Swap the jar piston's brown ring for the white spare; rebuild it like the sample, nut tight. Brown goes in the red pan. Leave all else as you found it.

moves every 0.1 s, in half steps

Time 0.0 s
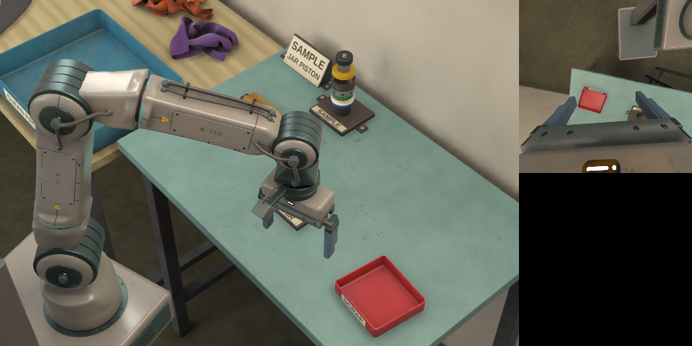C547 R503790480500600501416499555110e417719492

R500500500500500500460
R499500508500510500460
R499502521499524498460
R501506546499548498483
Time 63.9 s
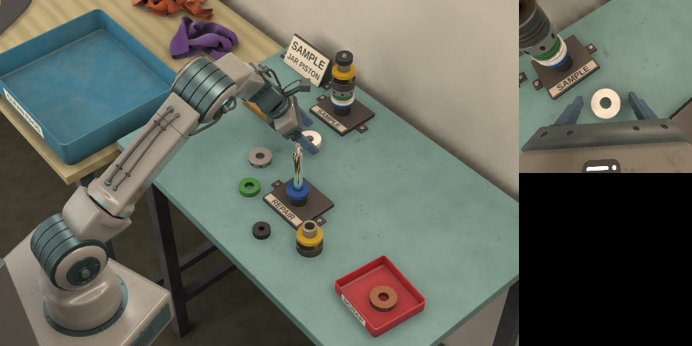C547 R513864614557582507512500401084e462761543

hold
R499500498500500500460
R500500500500500500460
R500500500500500500460
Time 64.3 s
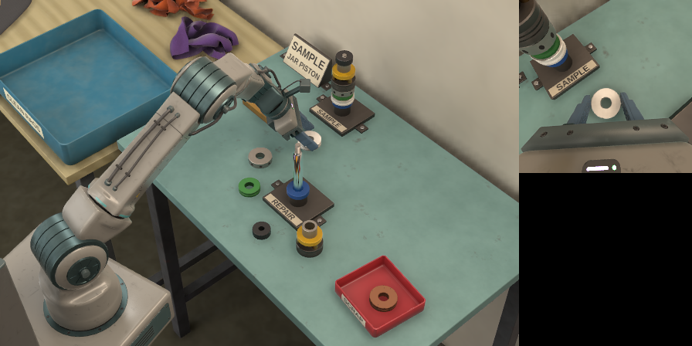C547 R513864614557582507512500401055e462761543

R500498500500500500490
R500496500500500500490
R500482500500500500490
R500464497500502500500
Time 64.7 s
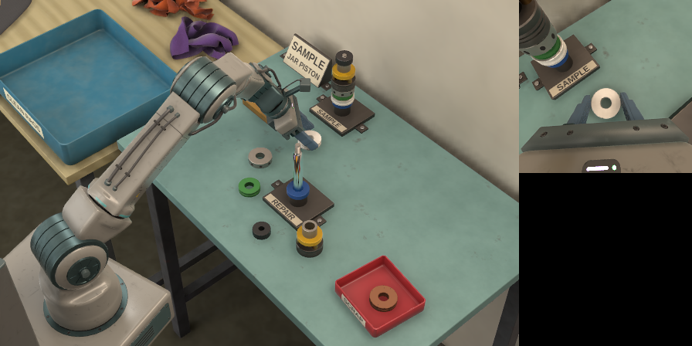C547 R513863614557582507512500401055e462760543

R498432488500504500500
R495408475500508500500
R494394461500508500500e473436449
R492396447499510498500e471436441
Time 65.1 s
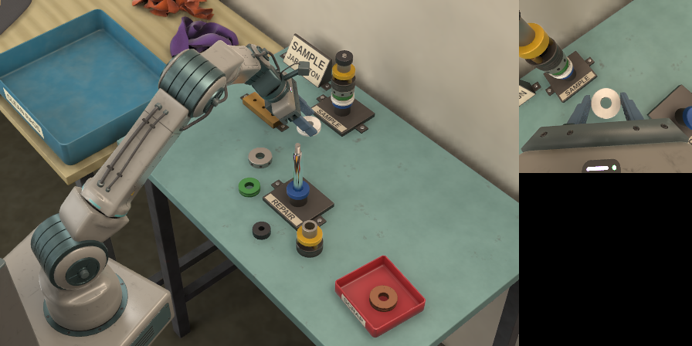C547 R513847610557582505508500400055e457750536

R490404435500510500500
R488408426500510500500
R488414419500510500500
R487418415498510501500
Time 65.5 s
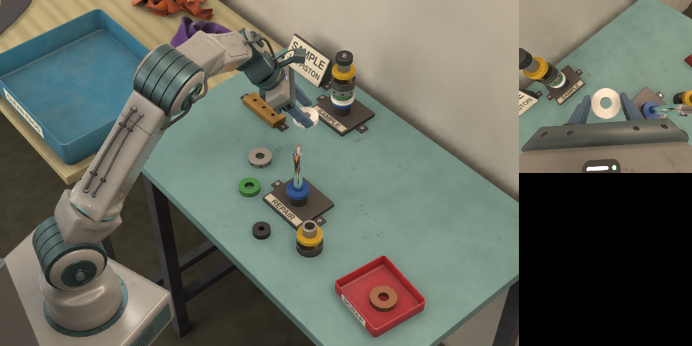C547 R511828596557582501501501400055e449737523

R484426409498510501500
R485434403497508500500
R485448403499508498500
R486462408500508500500
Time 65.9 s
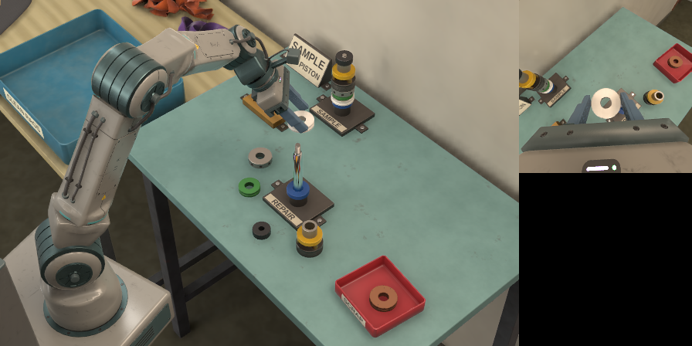C547 R508814577558582497495500400055e435726510

R490488428500508500500
R492510450498506501500
R496524477
R501522492
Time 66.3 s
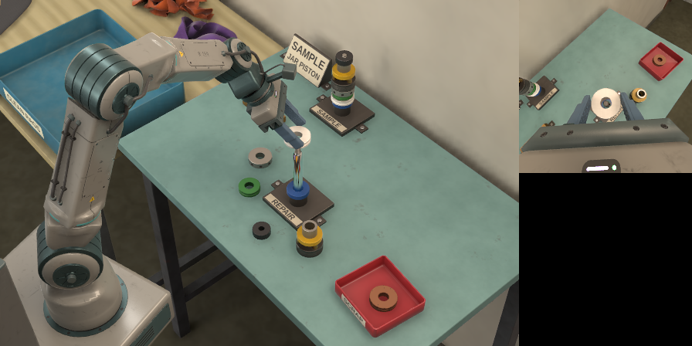C547 R506815566557582495491500400055e428723506

R500516500
R501510502
R500504500
hold
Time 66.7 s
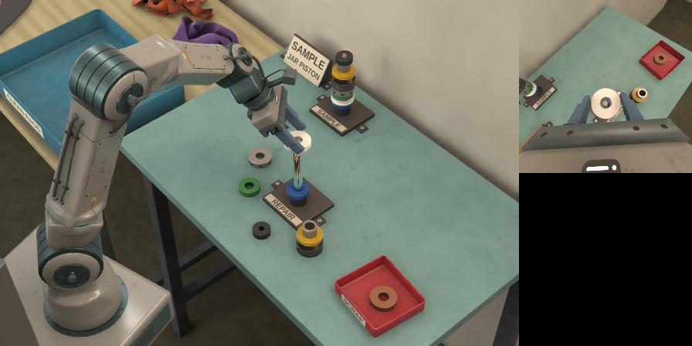C547 R506817566557582495491500400055e430723507

hold
hold
R501510502
R501522504
R501534504
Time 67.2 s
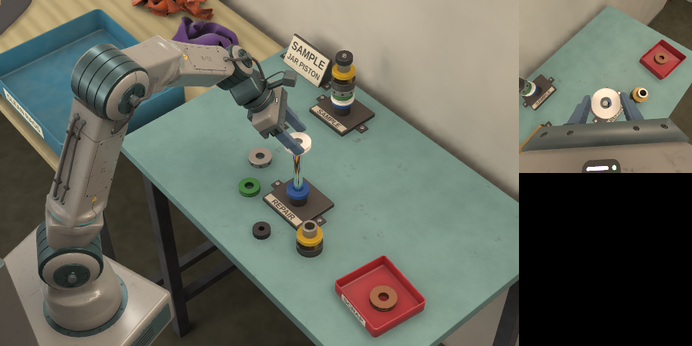C547 R506819566557582495491500400055e431724507

R501540502
R500548500e530512508
R500554500
R500572500
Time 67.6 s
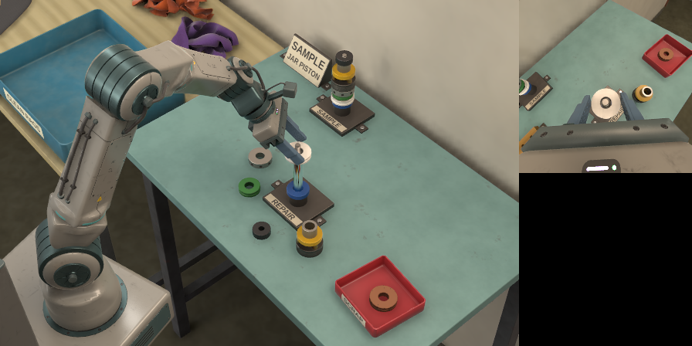C547 R506827566558582495491500400055e436726509

R501594502501500502500
R501604502
R501600502
R500584503
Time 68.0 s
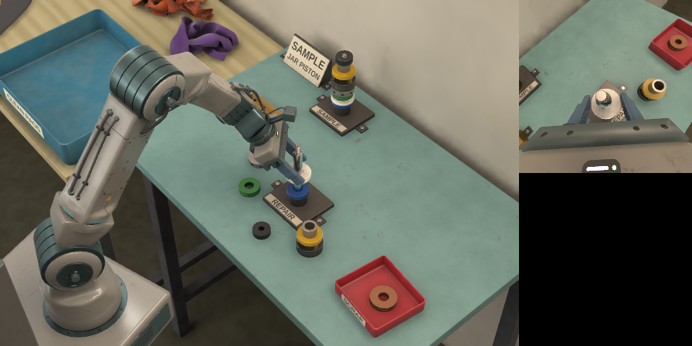C547 R506841566558581495490500400055e445731515

R501564502
R500548503
R500540503e528520508
R500528503
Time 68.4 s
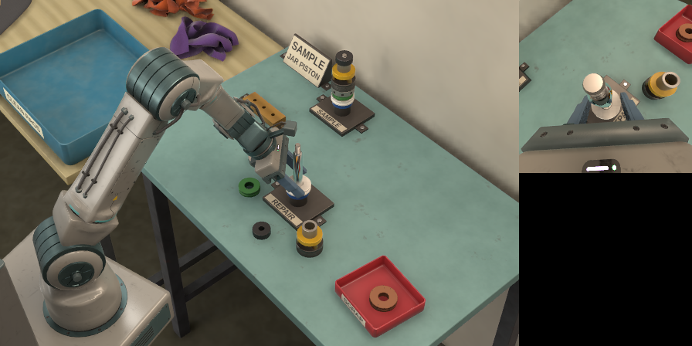C547 R506852566558581495490500400055e450735519

hold
hold
hold
R501508502
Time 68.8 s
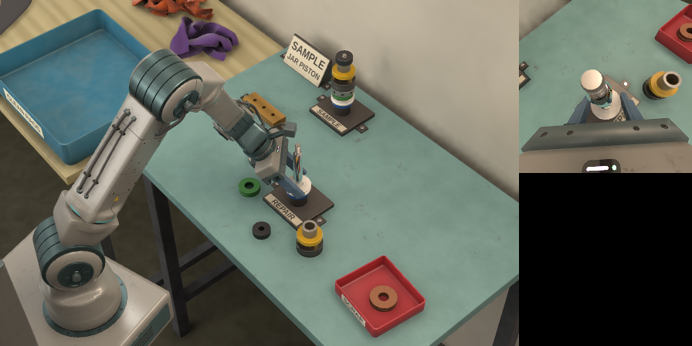C547 R506852566558581495491500400054e450736518

R501500502500502503530
hold
R501498502
R499498498501500502500
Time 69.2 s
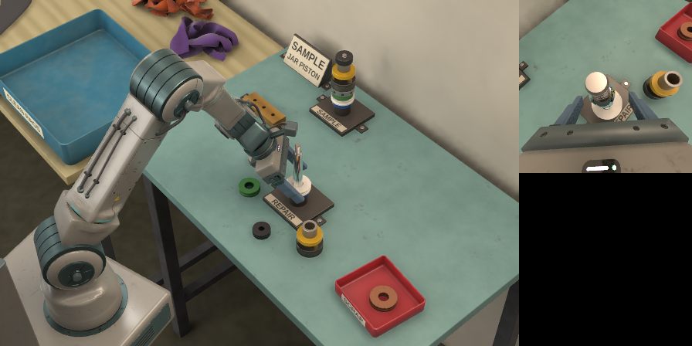C547 R506852566557582494490500400084e450736518

R497498500
R483500501500498500500
R462500508500496500500
R431498521500492500500
